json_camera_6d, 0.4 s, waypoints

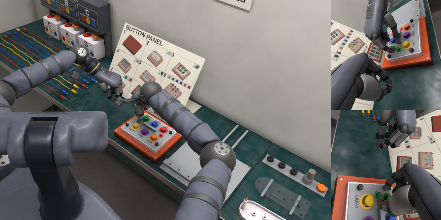R -100 25 1173, -2 74 68, -36 -64 68, 9, tips 15 29 124, 15 64 126, 6 44 72, -10 41 64, -21 39 59. L -202 -40 1216, 7 77 64, -98 -7 19, 0, tips 13 -41 123, 18 -52 125, 6 -43 68, -10 -41 60, -21 -40 55. Camera 1724, 6 -75 -66
{"right": {"position": [-0.100, 0.025, 1.173], "rotation": [-0.934, 0.227, -0.277, -0.358, -0.638, 0.682], "gripper": 0.009, "thumb": [0.015, 0.029, 0.124], "index": [0.015, 0.064, 0.126], "middle": [0.006, 0.044, 0.072], "ring": [-0.010, 0.041, 0.064], "little": [-0.021, 0.039, 0.059]}, "left": {"position": [-0.202, -0.040, 1.216], "rotation": [-0.188, 0.639, -0.745, -0.979, -0.066, 0.191], "gripper": 0.000, "thumb": [0.013, -0.041, 0.123], "index": [0.018, -0.052, 0.125], "middle": [0.006, -0.043, 0.068], "ring": [-0.010, -0.041, 0.060], "little": [-0.021, -0.040, 0.055]}}

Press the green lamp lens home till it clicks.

{"right": {"position": [-0.051, 0.050, 1.123], "rotation": [-0.976, 0.126, -0.180, -0.218, -0.663, 0.716], "gripper": 0.009, "thumb": [0.015, 0.029, 0.124], "index": [0.015, 0.064, 0.126], "middle": [0.006, 0.043, 0.074], "ring": [-0.010, 0.040, 0.066], "little": [-0.021, 0.039, 0.059]}, "left": {"position": [-0.136, -0.007, 1.182], "rotation": [-0.078, 0.652, -0.754, -0.997, -0.048, 0.062], "gripper": 0.000, "thumb": [0.015, -0.045, 0.122], "index": [0.018, -0.049, 0.125], "middle": [0.006, -0.043, 0.068], "ring": [-0.010, -0.041, 0.060], "little": [-0.021, -0.039, 0.056]}}
